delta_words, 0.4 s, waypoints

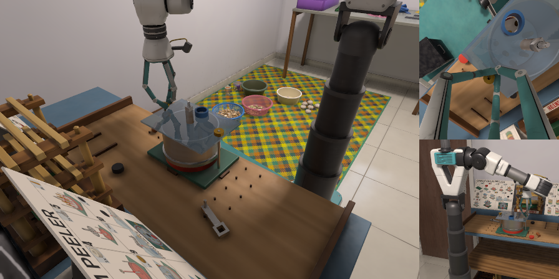R -144 398 711, 0 100 1, -39 1 -92, 21, tips 0 -16 199, 6 -15 190, 12 14 192. Base. Camera 567, -1 60 80, 100 2 0

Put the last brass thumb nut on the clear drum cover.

R left 2 down 4 near 2 cw 65 close 15t500522493i484509499m500479497 B500500500
